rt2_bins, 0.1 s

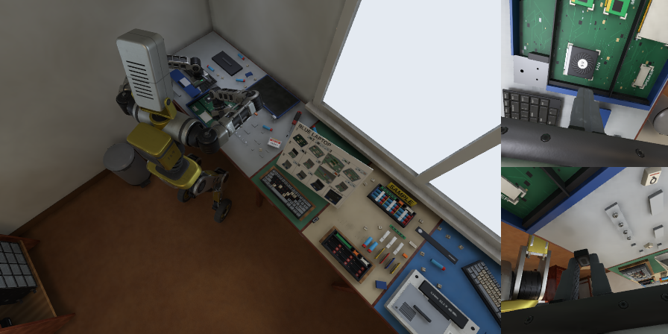R 294 -116 85, -44 -45 -78, 72 -69 0, 16. L 480 169 78, 0 0 -100, -94 34 0, 0. Base. Camera -311 -647 1268, 35 22 -91, 48 -88 -2

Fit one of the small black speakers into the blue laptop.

0 129 130 128 128 129 154 255 128 128 128 128 128 128 255 128 128 128
